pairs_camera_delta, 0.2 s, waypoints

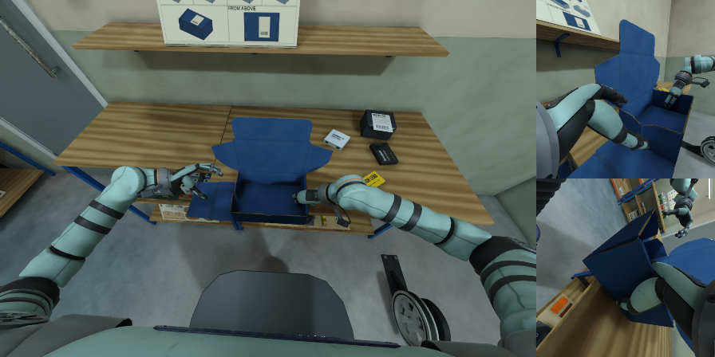R 121 80 625, 4 25 97, -99 -11 7, 4, tips 10 31 103, 18 48 104, 4 49 104. L -173 20 550, 76 54 37, -51 84 -18, 71, tips 12 3 105, 17 -80 106, 3 -81 105. Base. Head 3 49. Camera 1364, -1 -56 -83

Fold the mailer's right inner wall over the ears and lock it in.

R: position x=+1 y=+4 z=+5 rotation rx=+0.0 ry=+0.1 rz=-0.1 grip=-4 thumb thumb_x=+4 thumb_y=+16 thumb_z=-6 index index_x=-1 index_y=-8 index_z=-3 middle middle_x=-1 middle_y=-5 middle_z=-2 | L: position x=-31 y=+19 z=+9 rotation rx=+8.0 ry=-2.1 rz=+2.9 grip=-1 thumb thumb_x=+0 thumb_y=+0 thumb_z=+0 index index_x=+0 index_y=+1 index_z=+0 middle middle_x=+0 middle_y=+0 middle_z=+0
